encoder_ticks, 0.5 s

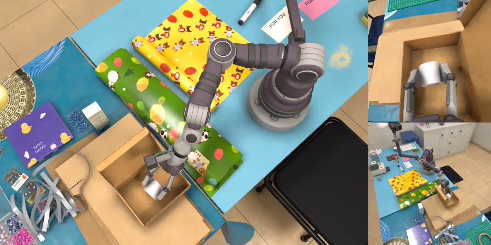R joints 6 88 86 88 45 -18 113, 322 275 77, 43 56 -71, 79 -61 0, 38. Camera 250 365 863, 1 -32 -95, -100 -7 1
2122,3047,3022,3052,2561,1838,3336,38

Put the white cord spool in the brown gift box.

2120,3076,2995,3042,2525,1823,3312,57
